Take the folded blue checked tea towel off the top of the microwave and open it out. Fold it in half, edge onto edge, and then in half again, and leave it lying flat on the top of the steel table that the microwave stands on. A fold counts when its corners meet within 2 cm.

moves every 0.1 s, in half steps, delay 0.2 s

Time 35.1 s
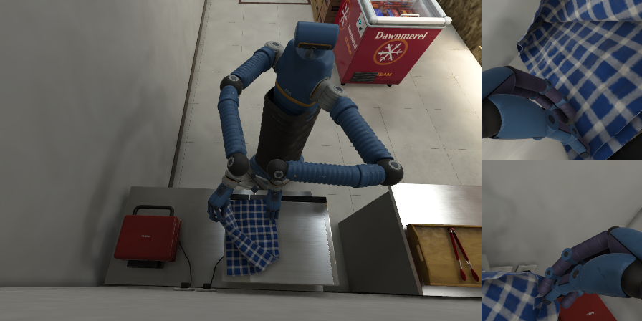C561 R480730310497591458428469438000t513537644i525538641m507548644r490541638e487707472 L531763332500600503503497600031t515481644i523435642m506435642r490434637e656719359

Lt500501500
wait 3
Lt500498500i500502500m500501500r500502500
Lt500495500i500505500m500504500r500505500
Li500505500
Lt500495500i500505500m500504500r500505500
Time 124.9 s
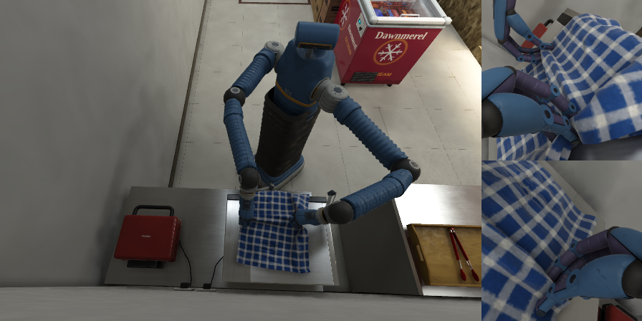C561 R507764321500600502485502401020t514522644i523558642m506556642r490552638e490721466 L565758314500600499600500492000t511463644i525454643m503450646r489457638e689737369

Rt501500500i500496500m500495500r500494499
Ri500495500m500495500
Ri500495500m500495500
Ri500495500m500495500r500498500
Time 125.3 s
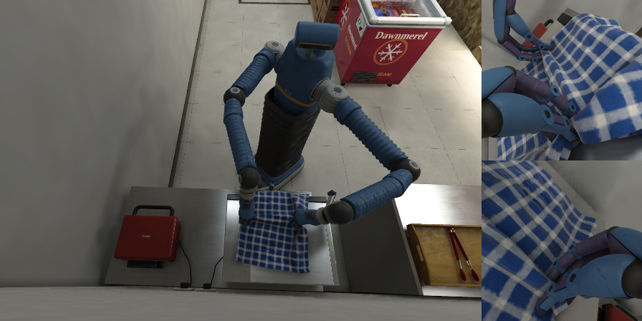C561 R507764321500600502485502401015t514523644i523554642m506553642r490546638e490721466 L565758314500600499600500492000t511463644i525454643m503450646r489457638e689737369

R501502506i500495500m500494500
Rt500501500i500494500m500494500
Rt499500500i500494499m500494499
Ri500494499m500495499
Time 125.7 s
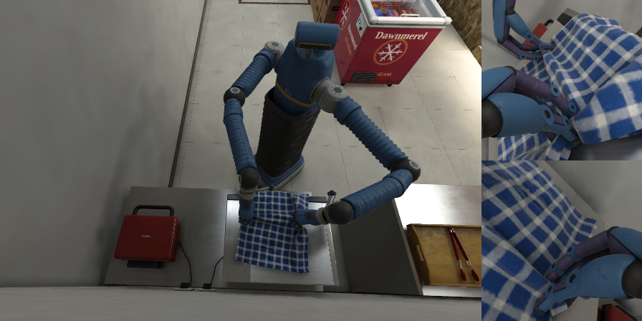C561 R507764321500600502485502401012t515522644i523550643m506548643r490543638e490721466 L565758314500600499600500492000t511463644i525454643m503450646r489457638e689737369

Rt500508500i499496498m500497498
Rt500522499i497492495m499495496
Rt501535498i495486492m499491495
Rt502536496i495485491m499490494
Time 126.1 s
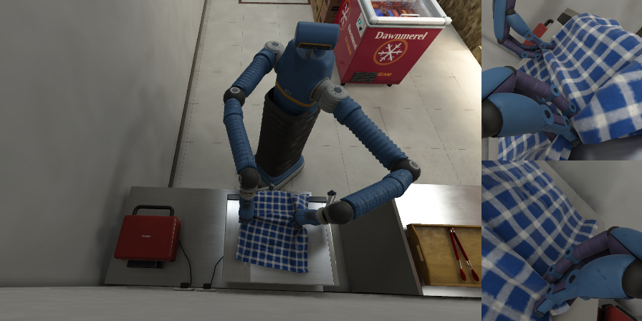C561 R507764321500600502485502401009t515520644i524544643m506544643r490542638e490721466 L565758314500600499600500492000t511463644i525454643m503450646r489457638e689737369

Rt502534496i496483492m499489495
Ri498482491
hold
hold
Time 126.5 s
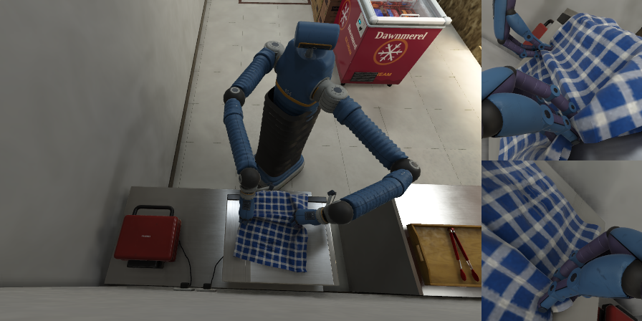C561 R507764321500600502485502401002t513526644i516545641m505543642r489542638e490721466 L565758314500600499600500492000t511463644i525454643m503450646r489457638e689737369

hold
Rt502534496
hold
R501502504
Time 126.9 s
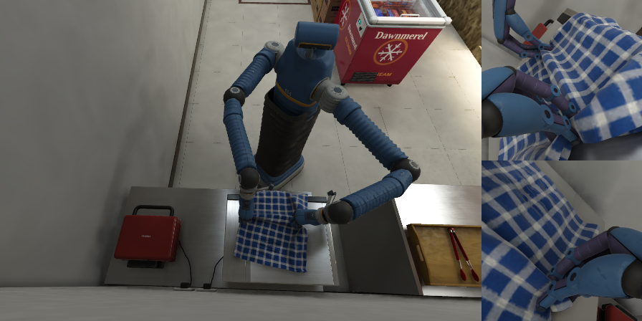C561 R507764321500600502485502401002t515526645i522544642m505543643r489542638e490721466 L565758314500600499600500492000t511463644i525454643m503450646r489457638e689737369

hold
hold
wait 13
R501480510496500501500 L501478508498500500500
R500454514490500501500 L502458512
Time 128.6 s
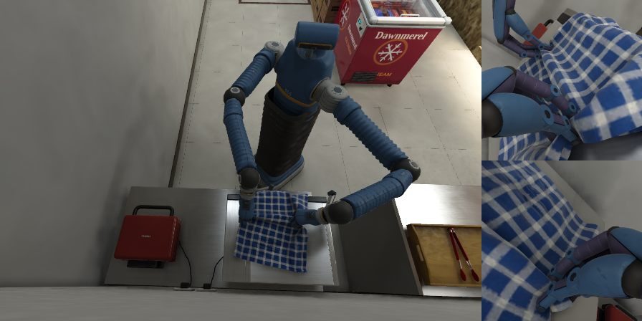C561 R507764321500600502485502401002t515526645i522544642m505543643r489542638e490721466 L565758314500600499600500492000t511463644i525454643m503450646r489457638e689737369

R498426518484500502500 L500440518496500499500
R497408523482500502500 L501430522494500499500
R498400527480500503500 L500420526492500499500
R496398527478500503500 L498416527492500499500
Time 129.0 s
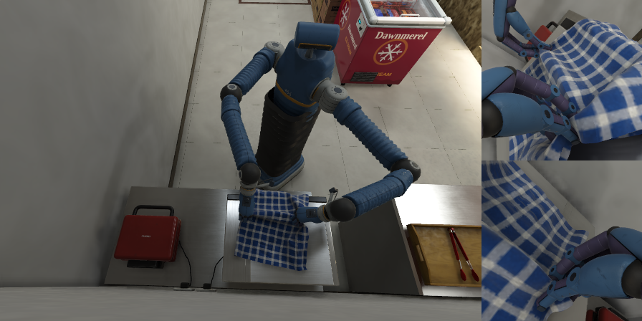C561 R507758322499600498485497401002t516527645i522544642m505543643r489542638e485716470 L565753315500600498600500492000t511463644i525454643m503450646r489457638e689736369

R494402527476500503500 L494412529490500499500
R490406530476498503500 L490408530488500500500
R488406530474498503500 L488406532488498502500e477474491
R484406532473498506500 L483406537486498502500
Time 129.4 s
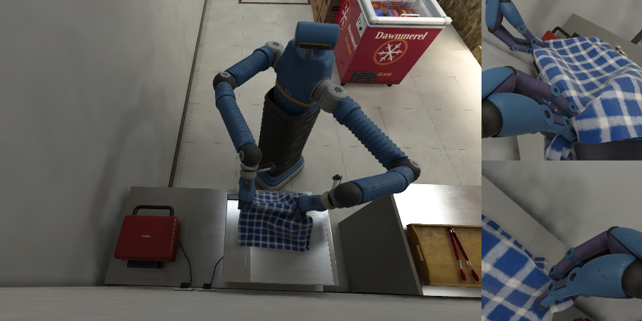C561 R506735327496598480485480403002t516527645i522544642m505543643r489542638e476706479 L565734320500600491600499492000t511463644i525453643m503450646r489456638e686733368

R473412536473498506500 L471412540484498500500
R455426538474498503500 L455424542484498500500
R432446537476498503500 L434442545482498500500
R420464537478498503500 L419462545482498500500
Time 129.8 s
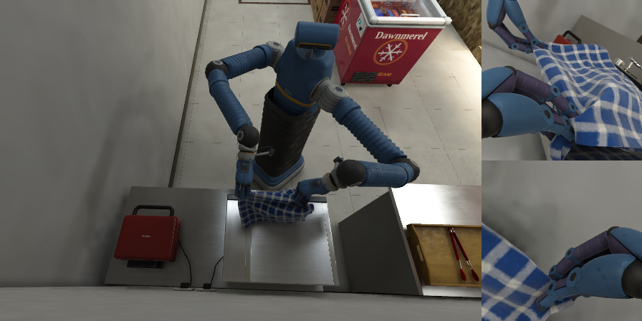C561 R502715332493592461488460409002t516527645i522544642m505543643r489542638e466698490 L560715327500598481600499494000t511463644i525453643m503450646r489456638e680727366

R414476536480500505500 L413476544482498500500e441476484
R414482534480500505500 L413480542482498502500e446474487
R413486532482498504500 L415484540482498502500
R412488532484498502500 L412486538482498502500
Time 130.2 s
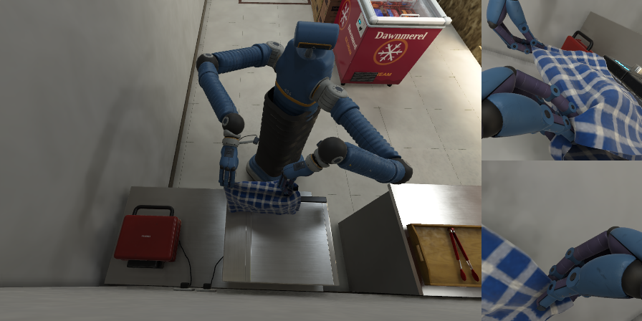C561 R485707338491584446490446417002t516527645i522545642m505543643r489542638e454699502 L544706335500595469600499495000t511463644i525453643m503450646r489456638e667722362

R409494528486498502500 L408492535484498502500
R404498525486500504500 L407498529486500502500
R404502523488500504500 L406502525486500502500e424484492
R406504521490500501500 L406504523486500502500e423484494
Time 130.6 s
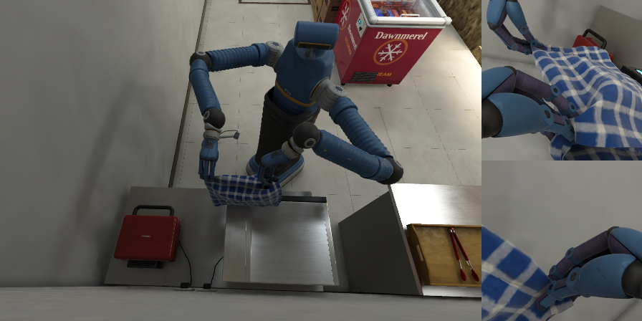C561 R466704343489577437492436424001t516527645i522545642m505543643r489542638e444704513 L525704341499590457600499497000t511463644i525453643m503450646r489456638e652716359

R406504521490498501500 L406504521486498502500e421486497
R404506521490498503500 L406504521486498502500e419488499
R406506521490500503500 L406506523486500500500e417490501
R406508521488500502500 L408508521486500500500e418492503
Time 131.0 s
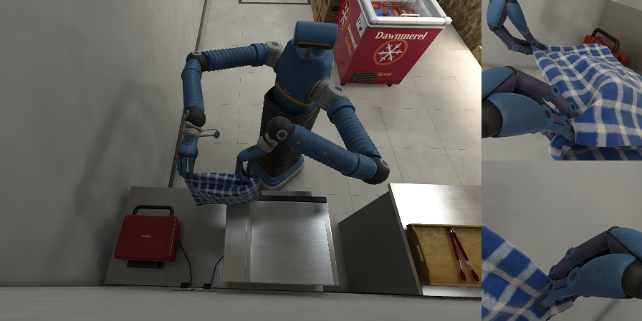C561 R445706347489571431494430429001t516527645i522545643m505543643r489542638e438710521 L504705345499586449600500498000t511463644i525453643m503450646r489456638e636712358

R412520518490500501500 L410520518486500502500e424498504
R415538516490500501500 L416536518484500502500
R431556511492500503500 L429558514484500502500
R445570510494500503500 L443574510484498504500
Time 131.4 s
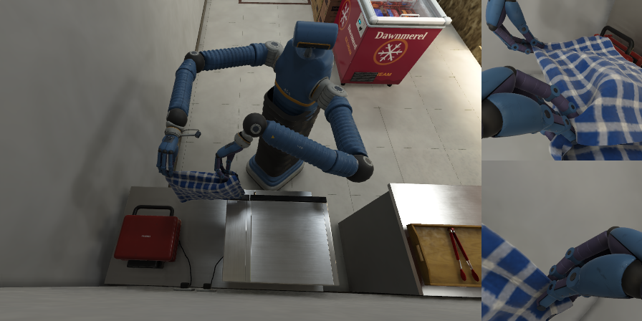C561 R427708350488566426495425434001t516527645i522545643m505543643r489542638e434713526 L486707348499581442600500498000t511463644i526453643m503450646r489456638e619710359

R459582508496502501500e494534501 L461582507486498504500
R473588506496500501500e494546499 L471588508486500502500
R487588506e495564491 L485588506488500502500i493518490
R495584505e497578492 L493584507490500501500e495538495
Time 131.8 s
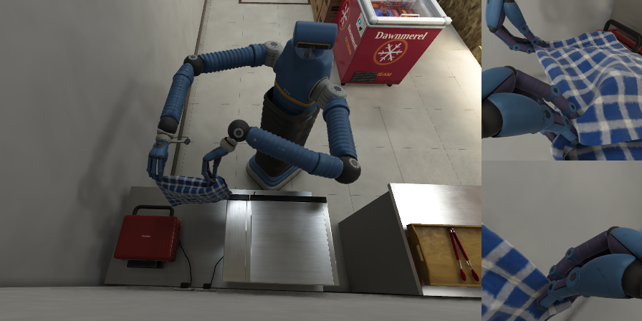C561 R411724351487563423496422437001t516527645i522545643m505543643r489542638e432721528 L470723349499574432600502500000t511463644i526453643m503450646r489456638e610715358

R501574506e499570492 L499574506492500499500e497524496
R503540504e503542492 L499540504492500501500e499520496
R505524505e503522492 L503526506
Re505506489 Le496518499
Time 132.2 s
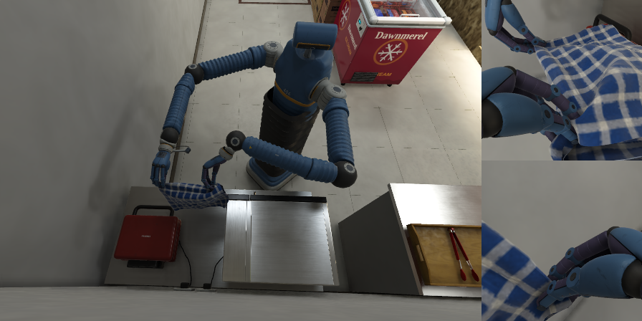C561 R409741351487562423496422438001t516527645i522545643m505543643r489542638e430737529 L468741350498569427600502500000t512463644i526454643m503450646r489456638e610722357

hold
R501484504 L501484504500500500500
L501502506
hold
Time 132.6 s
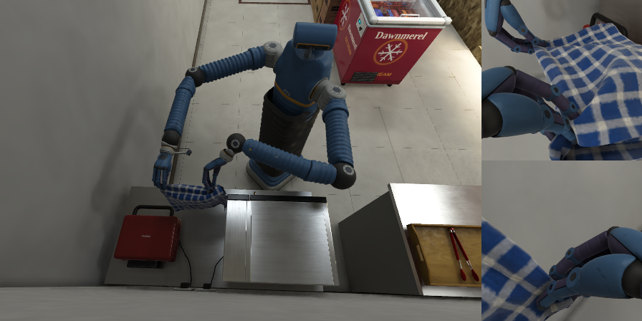C561 R409744351487562422497421438001t516527645i522545643m505543643r489542638e430741529 L468744349498567426600503499000t512463644i526454643m503450646r489456638e610724357

hold
hold
hold
R505494505
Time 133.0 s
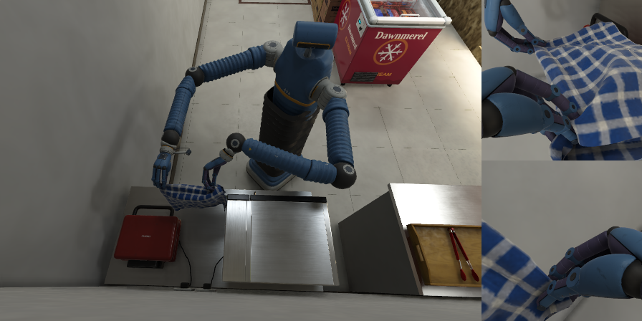C561 R409745351487562422497422438001t516527645i522545643m505543643r489542638e430741529 L468745350498567426600502499000t512463644i526454643m503450646r489456638e610724357

hold
hold
hold
hold
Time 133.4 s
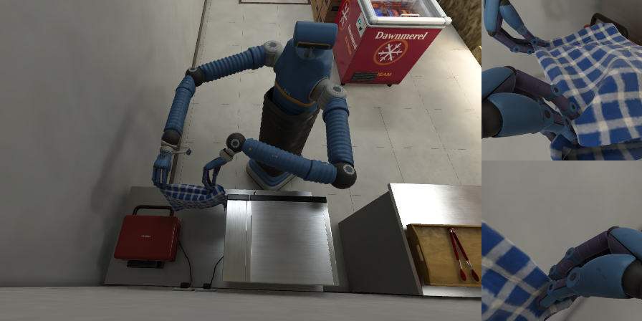C561 R409745351487562422497422438001t516527645i522545643m505543643r489542638e430741529 L468745350498567426600502499000t512463644i526454643m503450646r489456638e610724357

hold
L503496504
hold
R503498504
hold
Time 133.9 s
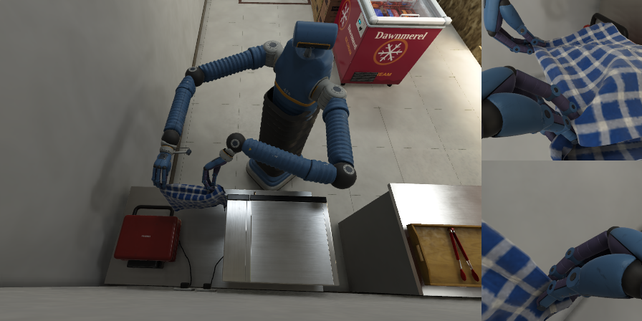C561 R409745351487562422497422438001t516527645i522545643m505543643r489542638e430741529 L468745350498567426600502499000t512463644i526454643m503450646r489456638e610724357

hold
hold
R500498502508500499500 L494498503510498497500
R498502500516500496500 L490498501519496493500
R504502497518498496500 L490498501521496493500
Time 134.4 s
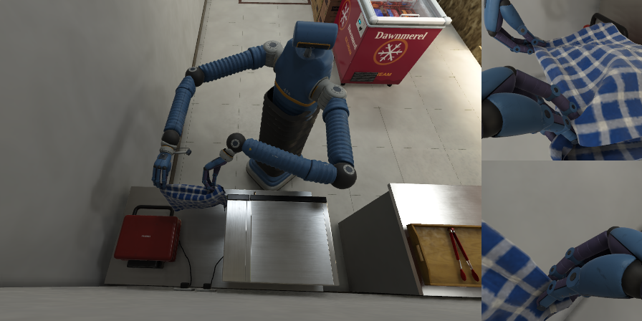C561 R409746351487562423496422437001t516527645i522545643m505543643r489542638e430741529 L468745350498568427600502500000t512463644i526454643m503450646r489456638e610724357

R502504500516500496500 L494498501517496494500
R489494510514502498500 L496498501515496494500
R489498512514502498500 L494498503516498496500
R491496511514502500500 L490498503516498496500
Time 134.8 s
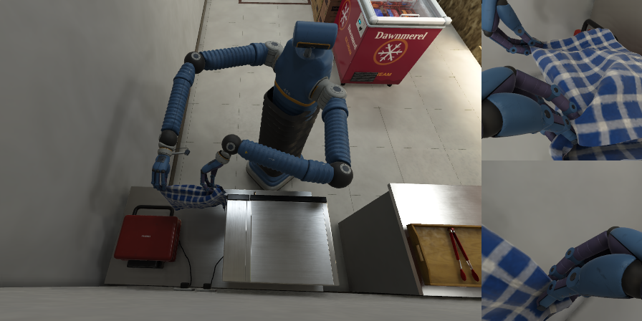C561 R408747350490571430495430429001t516527645i522545643m505543643r489542638e436712524 L466746349504578437600496503000t512463644i526454643m503450646r489456638e606724358

R491506507518502498500 L488500502519496493500e471500506
R486502504522500497500e582446422 L486500500525494491500e467498509
R490500501524500497500e556482438 L488500498527494490500e467500509
R490506503522500495500e528512456 L488500500525496493500
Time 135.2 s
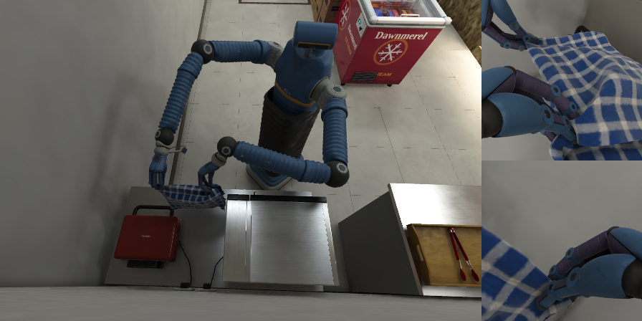C561 R406747351491578438493438422001t516527645i522545643m505543643r489542638e451688514 L464748350509585449600492504000t512463644i526454643m503450646r489456638e602723358

R488506504520502495500e515526462 L490502499523496493500
R490504503522502495500e515532460 L490502501523496491500
R490502501522500497500e516538455 L488500502523496491500
R492500503516500498500e511534462 L492498501517496494500
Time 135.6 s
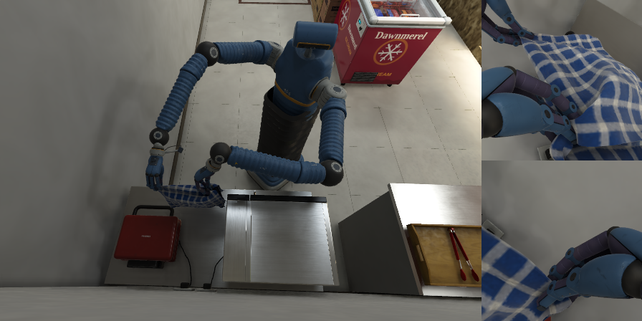C561 R403749351493587451492451413001t516527645i522545643m505543643r489542638e458686507 L462749349516593466599484505000t512463644i526454643m503450646r489456638e596723360

hold
L503496504502500500500
hold
hold
